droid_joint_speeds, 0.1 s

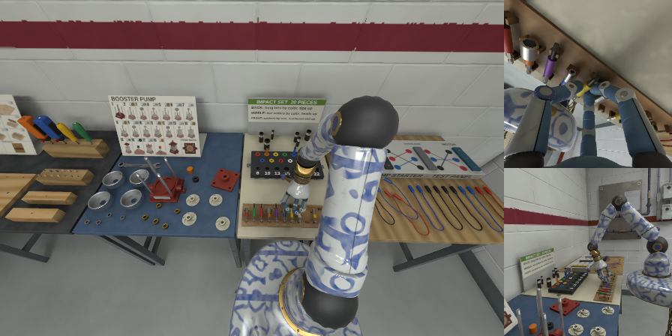R joints 7 33 4 120 2 49 80, 363 -5 30, -36 8 -93, 7 -99 -11, 7, tips 0 -17 146, 9 6 145, -4 4 145. Torso joints 539. Base. Camera 17 153 728, 63 2 -78, 3 -100 0

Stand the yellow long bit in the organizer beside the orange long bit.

[0.02, -0.31, 0.04, 0.07, 0.06, -0.20, -0.05, 1.00, 0.000, 0.000, 0.000, 0.008, -0.014, 0.000, 0.000, 0.000, 0.000, 0.000, 0.000, 0.000, 0.00]
